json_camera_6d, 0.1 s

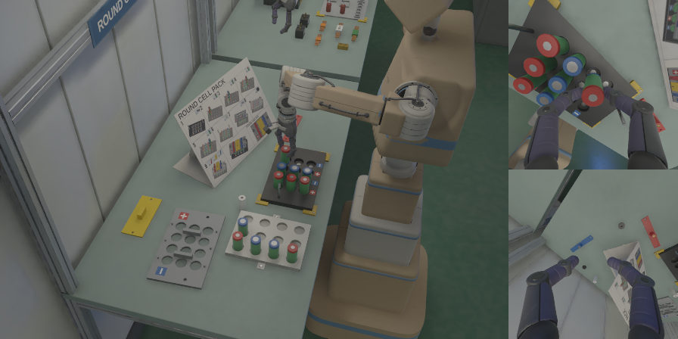R 93 -550 2019, -23 64 73, 46 74 -49, 44, tips 0 -30 146, 0 30 147. L 110 -68 1860, 1 71 70, -50 -61 62, 26, tips 0 22 146, 0 -22 146. Base. Camera 1369, 0 -71 -71
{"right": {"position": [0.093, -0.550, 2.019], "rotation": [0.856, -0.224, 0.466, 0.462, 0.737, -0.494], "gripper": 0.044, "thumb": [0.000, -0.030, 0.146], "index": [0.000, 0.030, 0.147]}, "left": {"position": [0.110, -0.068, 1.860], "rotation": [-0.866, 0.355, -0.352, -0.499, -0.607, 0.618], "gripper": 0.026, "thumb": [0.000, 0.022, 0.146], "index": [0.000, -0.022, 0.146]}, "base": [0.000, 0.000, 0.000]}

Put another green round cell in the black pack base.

{"right": {"position": [0.093, -0.550, 2.019], "rotation": [0.856, -0.224, 0.467, 0.462, 0.736, -0.494], "gripper": 0.044, "thumb": [0.000, -0.031, 0.146], "index": [0.000, 0.030, 0.147]}, "left": {"position": [0.109, -0.055, 1.869], "rotation": [-0.866, 0.353, -0.353, -0.499, -0.614, 0.611], "gripper": 0.011, "thumb": [0.000, 0.006, 0.140], "index": [0.000, 0.001, 0.138]}, "base": [0.000, 0.000, 0.000]}
